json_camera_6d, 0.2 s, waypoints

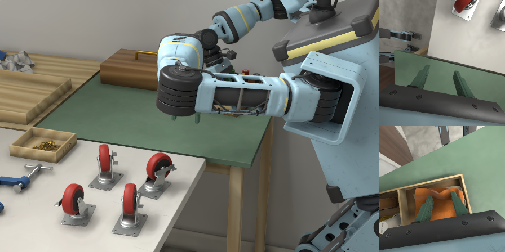R 136 -100 2129, 41 89 19, -48 38 -79, 44. L -10 -26 1773, -1 90 44, -96 -13 23, 58. Base. Camera 1748, 1 -90 -44
{"right": {"position": [0.136, -0.100, 2.129], "rotation": [0.780, -0.234, -0.580, -0.475, 0.382, -0.793], "gripper": 0.044}, "left": {"position": [-0.010, -0.026, 1.773], "rotation": [-0.265, 0.425, -0.866, -0.964, -0.126, 0.233], "gripper": 0.058}, "base": [0.000, 0.000, 0.000]}

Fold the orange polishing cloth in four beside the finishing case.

{"right": {"position": [0.131, -0.123, 2.121], "rotation": [0.781, -0.232, -0.580, -0.475, 0.384, -0.792], "gripper": 0.047}, "left": {"position": [-0.010, -0.026, 1.773], "rotation": [-0.272, 0.423, -0.865, -0.962, -0.137, 0.235], "gripper": 0.058}, "base": [0.000, 0.000, 0.000]}
